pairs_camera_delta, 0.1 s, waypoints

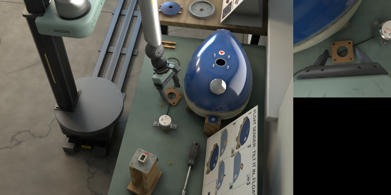R 107 -23 1727, 34 75 57, -56 65 -52, 87. Camera 1399, -4 -60 -80

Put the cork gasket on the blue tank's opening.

position x=+4 y=+9 z=+8 rotation rx=-0.2 ry=+0.2 rz=+0.1
